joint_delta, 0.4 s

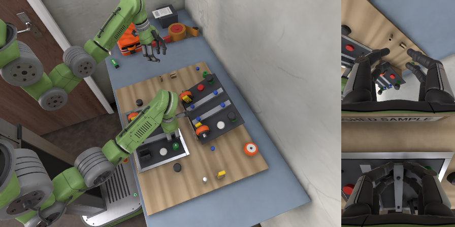R joints -20 -19 90 34 50 -134 161, 476 -52 41, -1 0 -100, -2 -100 0, 15, tips 19 -14 146, 18 17 146, -18 16 146, -18 -15 145. L joints 20 0 96 20 72 -139 -102, 557 292 168, 19 -25 -95, 79 61 0, 37, tips 18 26 146, 18 -26 147, -18 -26 147, -18 26 147. Torso joints 619. Base. Camera 403 -411 856, 12 48 -87, 93 -37 -8

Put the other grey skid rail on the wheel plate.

R500501496501497504497487t500499500i500500501m500500501r500500501 L500501499500500500500500t500501500i500499500m500499500r500500500 B500500500
